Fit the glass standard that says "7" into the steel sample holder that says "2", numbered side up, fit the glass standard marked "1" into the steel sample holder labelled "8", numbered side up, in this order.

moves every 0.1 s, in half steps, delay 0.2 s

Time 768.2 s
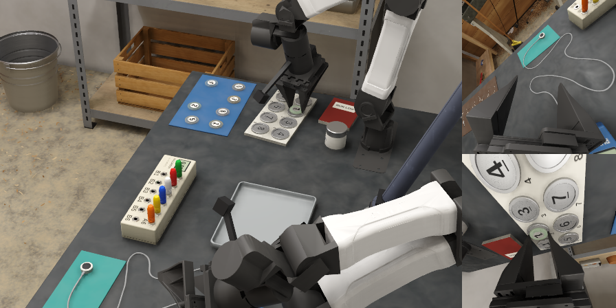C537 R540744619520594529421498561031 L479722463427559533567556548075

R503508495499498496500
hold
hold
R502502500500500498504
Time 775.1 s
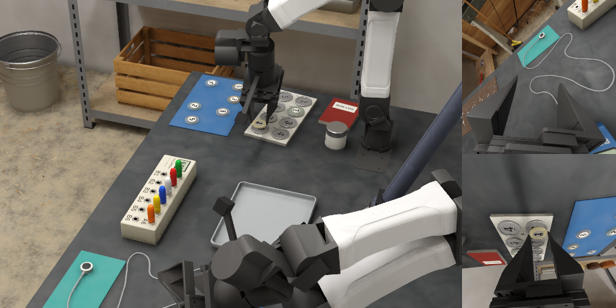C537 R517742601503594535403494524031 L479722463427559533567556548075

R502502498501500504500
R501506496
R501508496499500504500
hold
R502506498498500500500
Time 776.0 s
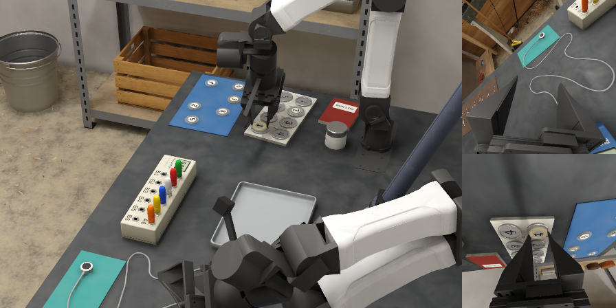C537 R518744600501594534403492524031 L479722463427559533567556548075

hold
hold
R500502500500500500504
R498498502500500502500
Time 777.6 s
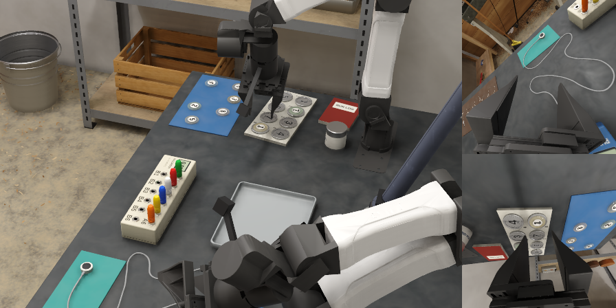C537 R517731599501594534403492524045 L479722463427559533567556548075

R498450492
R497466496
hold
hold
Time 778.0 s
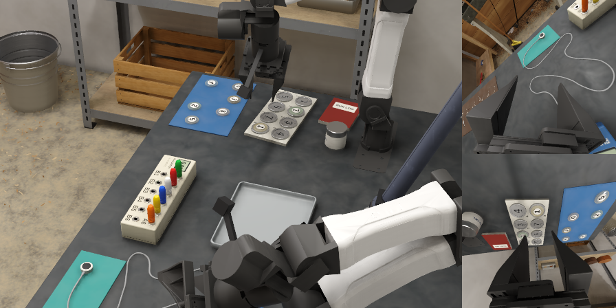C537 R518722598501594534403493524045 L479722463427559533567556548075

hold
hold
hold
hold
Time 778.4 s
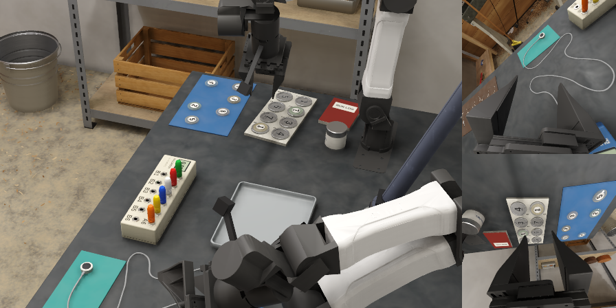C537 R518722598502594534403493524045 L479722463427559533567556548075

hold
hold
hold
hold
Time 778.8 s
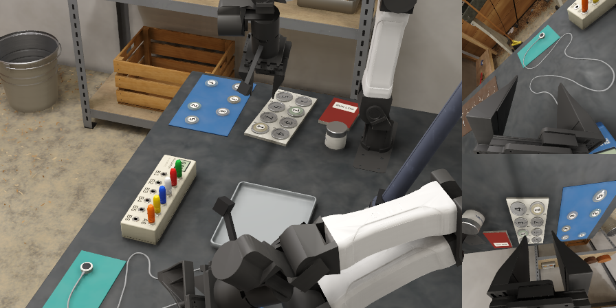C537 R518722598502594534403493524045 L479722463427559533567556548075

done
